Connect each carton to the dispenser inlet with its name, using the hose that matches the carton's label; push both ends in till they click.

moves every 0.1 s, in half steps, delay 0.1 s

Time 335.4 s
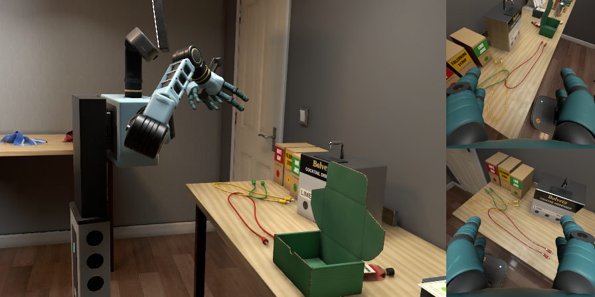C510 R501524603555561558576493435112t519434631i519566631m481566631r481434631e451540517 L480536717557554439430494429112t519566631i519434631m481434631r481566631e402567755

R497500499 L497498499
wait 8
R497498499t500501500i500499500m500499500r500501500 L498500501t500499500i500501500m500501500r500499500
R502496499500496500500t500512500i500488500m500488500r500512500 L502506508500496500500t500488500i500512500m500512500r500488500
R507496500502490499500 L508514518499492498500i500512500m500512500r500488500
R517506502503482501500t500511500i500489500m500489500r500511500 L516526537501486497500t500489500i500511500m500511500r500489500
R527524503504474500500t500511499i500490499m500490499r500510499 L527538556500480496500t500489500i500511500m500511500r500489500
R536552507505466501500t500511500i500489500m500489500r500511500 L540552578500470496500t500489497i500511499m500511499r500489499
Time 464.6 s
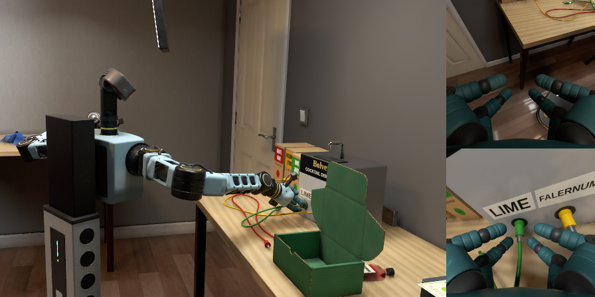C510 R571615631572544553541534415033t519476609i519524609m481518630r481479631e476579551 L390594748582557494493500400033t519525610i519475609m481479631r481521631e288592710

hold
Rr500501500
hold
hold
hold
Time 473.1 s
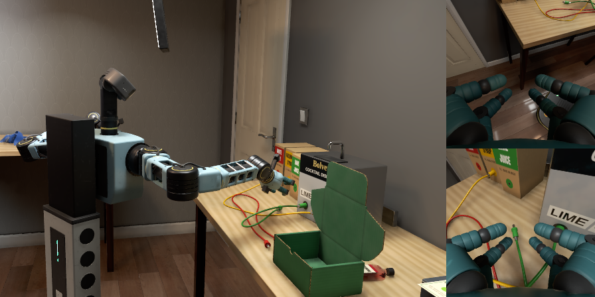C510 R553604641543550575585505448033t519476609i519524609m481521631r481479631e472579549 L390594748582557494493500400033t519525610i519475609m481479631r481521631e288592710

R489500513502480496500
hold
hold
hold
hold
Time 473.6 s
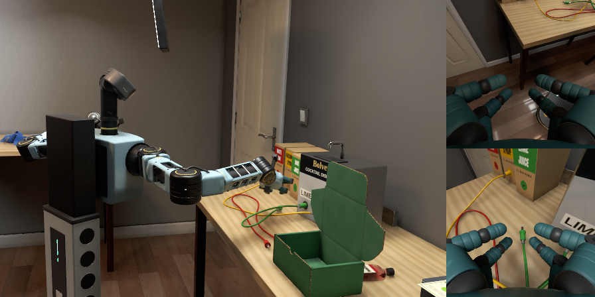C510 R551604644533548581592504460033t519476609i519524609m481521631r481479631e474581550 L390594749582557494493500400033t519525610i519475609m481479631r481521631e288592710

hold
hold
hold
hold
B501502498
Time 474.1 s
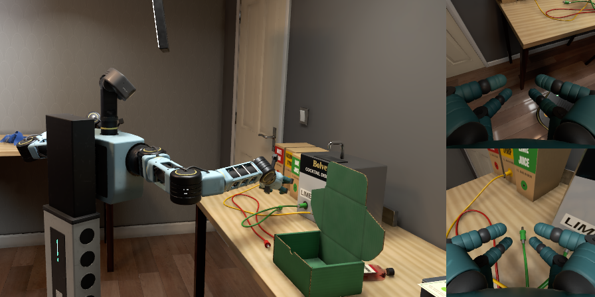C510 R551604644533548581592504460033t519476609i519524609m481521631r481479631e474581550 L390594749582557494493500400033t519525610i519475609m481479631r481521631e288592710

B505511486
B512524468
B518535452
B521540446
B520538450
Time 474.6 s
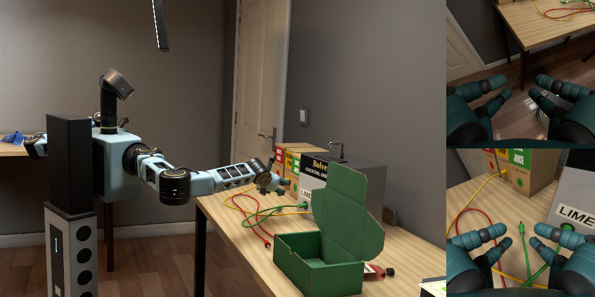C510 R548604638540547578588504453033t519476609i519524609m481521631r481479631e463581552 L395593756581557488485500401033t519525610i519475609m481479631r481521631e290592727

B515528463
B507514482
hold
hold
hold
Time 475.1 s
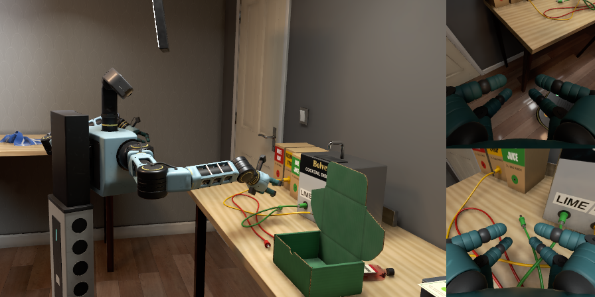C510 R542604635548548573582504443033t519476609i519524609m481521631r481479631e448581557 L404594768579557479474500403033t519525610i519475609m481479631r481521631e296592750

hold
hold
hold
hold
hold
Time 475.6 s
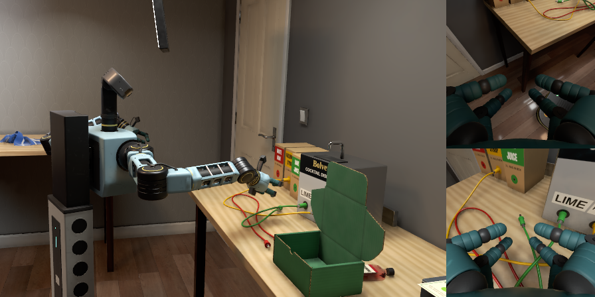C510 R542604634548548573582504443033t519476609i519524609m481521631r481479631e449581557 L404594768579557479474500403033t519525610i519475609m481479631r481521631e296592749

hold
hold
R505504509500496500500
R511508519499492498500
R523518535501484497500
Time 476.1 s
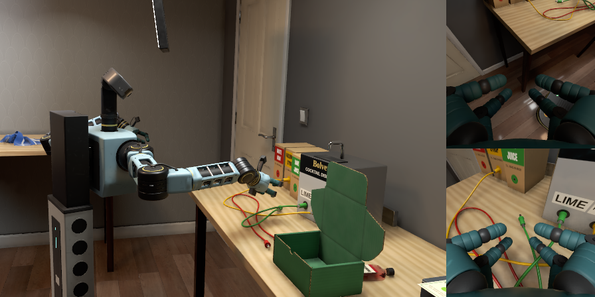C510 R543605635548548574583504444033t519476609i519524609m481521631r481479631e449581557 L404594767579557479474500403033t519525610i519475609m481479631r481521631e296592749

R534526552500478496500
R542530561501474495500
R543532563500474493500
R535526554500478493500
R525520539500484496500
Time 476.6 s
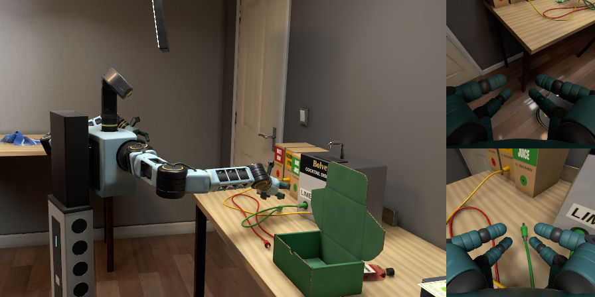C510 R549610644537546580590502457033t519476609i519524609m481521631r481479631e462581563 L404594767579557479474500403033t519525610i519475609m481479631r481521631e296592749

R513510523501492497500
hold
hold
hold
hold
R502506503497502499500
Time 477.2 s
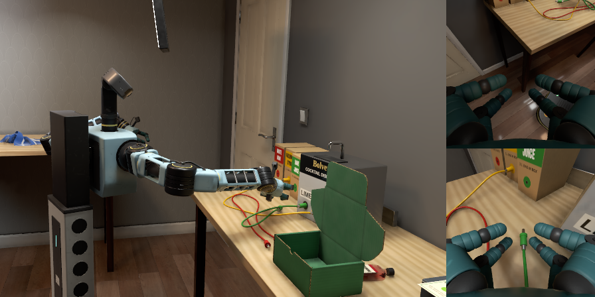C510 R553612650533545583593500463033t519476609i519524609m481521631r481479631e468581567 L404594767579557479474500403033t519525610i519475609m481479631r481521631e296592749

R506512510494506501500
R512526521490510503500
R517536530489514504500
R515542531489514504500
R514544524491514505500
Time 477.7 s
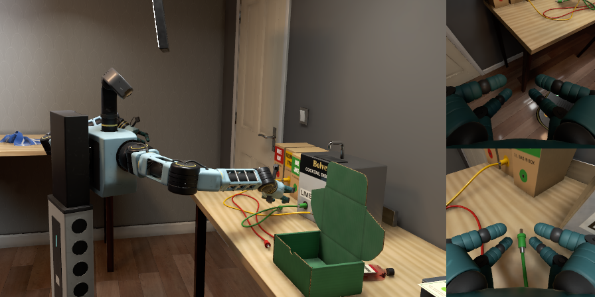C510 R555617653536550579591500458033t519476609i519524609m481521631r481479631e470580569 L404594767579557479474500403033t519525610i519475609m481479631r481521631e296592749

R507540517
R504534507497504502500
R500524500
R499514498
R497508499
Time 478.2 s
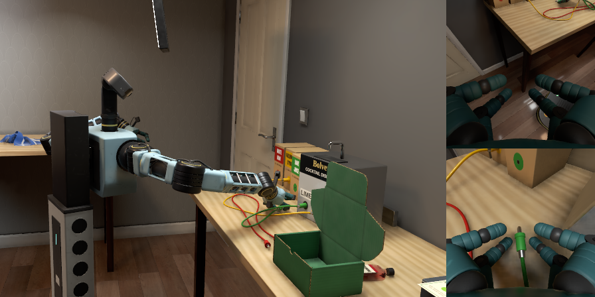C510 R557625656539554575589500454033t519476609i519524609m481521631r481479631e474580572 L404594767579557479474500403033t519525610i519475609m481479631r481521631e296592749

hold
hold
Rm500497500r500507500
Rm500489500r500508502
Rr500507502
Rm500493500r500502502
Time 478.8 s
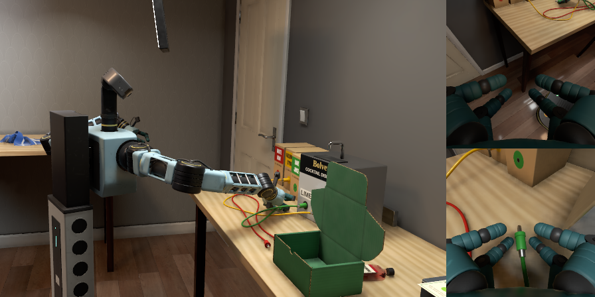C510 R557625656539554575589500454033t519476609i519524609m481519631r481482632e474580572 L404594768579557479474500403033t519525610i519475609m481479631r481521631e296592749

Rm500495500r500503500
Rm500494499
Rm500493499
Rm500493499
hold
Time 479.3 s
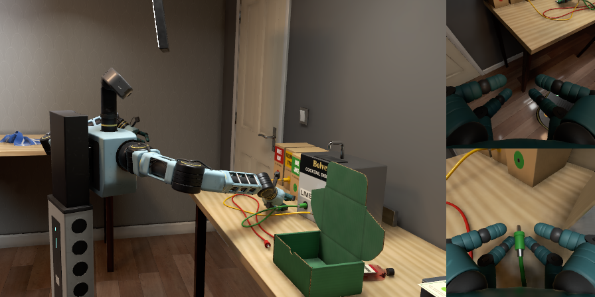C510 R557625655539554575589500454033t519476609i519524609m481512632r481483633e474580572 L404594767579557479474500403033t519525610i519475609m481479631r481521631e296592749

hold
Rm500497497r500515496
Rm500500497
Rm500504498r500515496
Rm500501497
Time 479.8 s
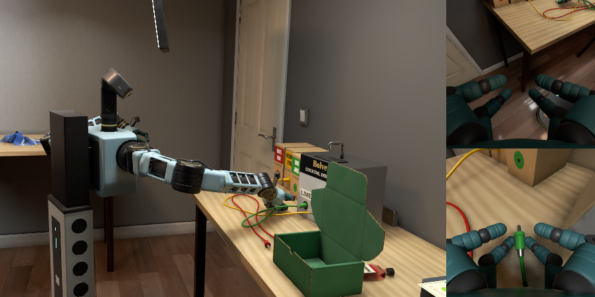C510 R557625656539554575589500454033t519476609i519524609m481514632r481486633e474580572 L404594768579557479474500403033t519525610i519475609m481479631r481521631e296592749

Rm500496497
Rm500490496
Rm500488497
hold
hold
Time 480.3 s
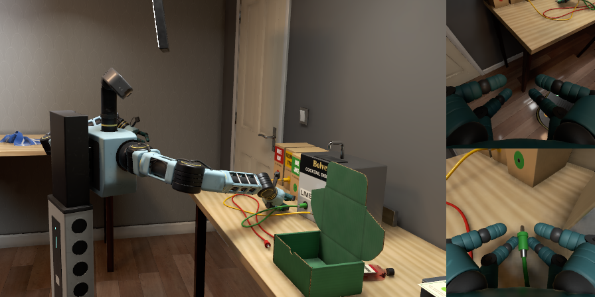C510 R557625656539554575589500454033t519476609i519524609m481517631r481490632e474580572 L404594768579557479474500403033t519525610i519475609m481479631r481521631e296592749

Rm500487498r500509495
Rm500489499r500506496
Rr500504496
Rr500503496
Rr500505496
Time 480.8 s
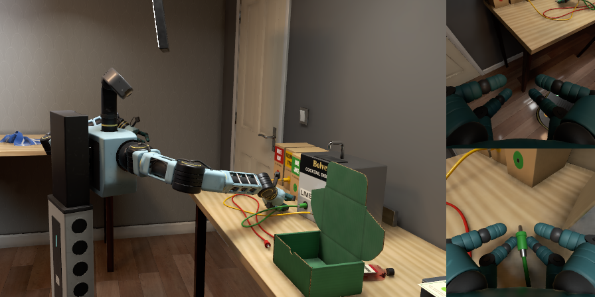C510 R557625655539554575589500454033t519476609i519524609m481515632r481487632e474580572 L404594768579557479474500403033t519525610i519475609m481479631r481521631e296592749

Rr500508496
R498502501500500500500m500491498r500510496
Rr500513497
Rr500512498
Rr500511499
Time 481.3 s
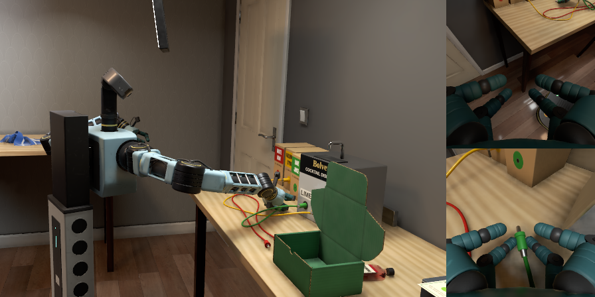C510 R557625655539553575589499454033t519476609i519524609m481515633r481487631e474580572 L404594767579557479474500403033t519525610i519475609m481479631r481521631e296592749

R498502501r500512498
Rr500514496
Rr500514494
Rr500512494
Rm500484494r500508495
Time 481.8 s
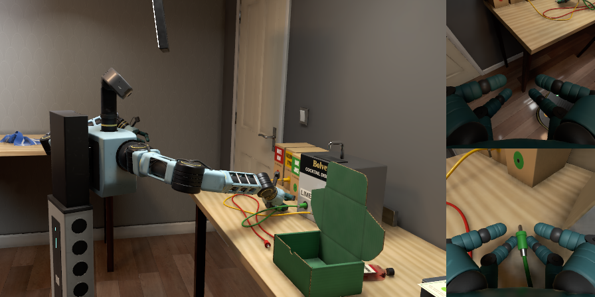C510 R557625655539553575589500454033t519476609i519524609m481516633r481488633e474580572 L404594767579557479474500403033t519525610i519475609m481479631r481521631e296592749

Rm500483494r500506496
Rr500505496
Rr500507496
Rm500486494r500510495
Rr500514494
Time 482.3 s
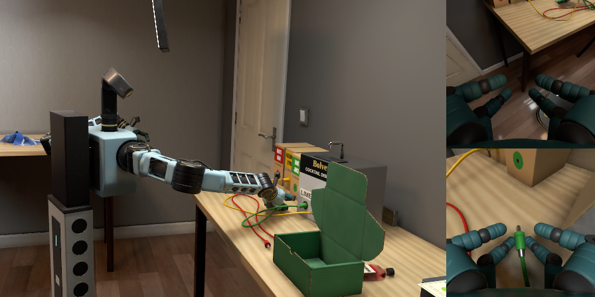C510 R557625656539553575589499454033t519476609i519524609m481512633r481485632e474580572 L404594767579557479474500403033t519525610i519475609m481479631r481521631e296592749

hold
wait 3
R499496503
R500488507500502500500
R500478516500506500500
R499470526500514500500
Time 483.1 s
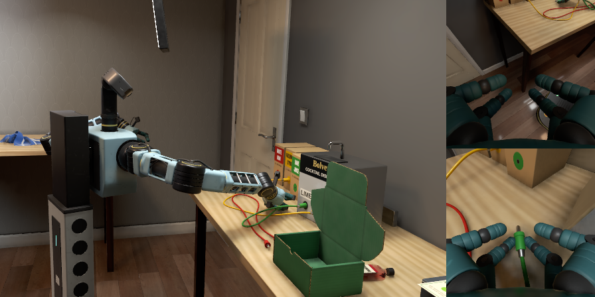C510 R557625656540554575588500453033t519476609i519524609m481512632r481485631e474580572 L404594767579557479474500403033t519525610i519475609m481479631r481521631e296592749

R495464540502522499500
R491460549503530498500
R488456544505536497500
R485454530507542496500
R483450498507544496500
